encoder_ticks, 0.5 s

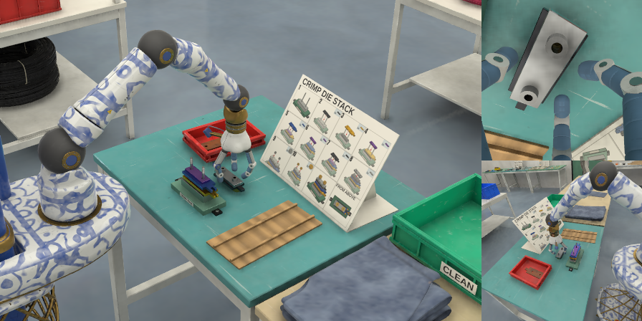R joints 1 49 1 88 -1 43 2, 585 -1 37, 0 0 -100, 100 -2 0, 56, tips 0 -54 147, 23 14 147, -23 13 147. Torso joints 548. Base. Camera -522 -1468 1279, 51 66 -55, 80 -60 1
2059,2607,2061,3051,2032,2534,2068,56,0,-54,147,23,14,147,-23,13,147,548,0,0,2048

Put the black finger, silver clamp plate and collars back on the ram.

2059,2621,2061,3057,2032,2513,2068,56,0,-54,147,23,14,147,-22,13,146,548,0,0,2048
